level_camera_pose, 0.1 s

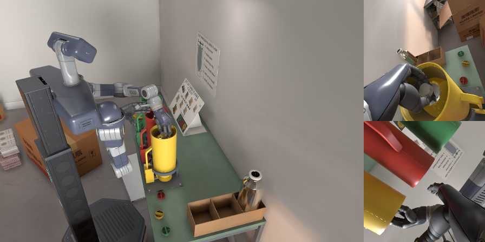R -197 754 1113, 91 3 -41, 41 1 91, 96, tips 15 -26 115, 21 120 115, 4 120 116, -13 121 113, -28 117 92. L -84 824 1060, 4 100 -4, -68 6 74, 25, tips 12 -27 124, 26 -66 124, 7 -68 125, -10 -43 56, -22 -42 51. Base. Camera 1779, 1 57 82, 100 -2 0
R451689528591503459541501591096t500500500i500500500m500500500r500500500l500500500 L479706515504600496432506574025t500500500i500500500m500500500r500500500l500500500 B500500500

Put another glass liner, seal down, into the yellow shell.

Rm500499501r500499501 L479706515504600496432505574010t504479492i497511496m500510496l501500501
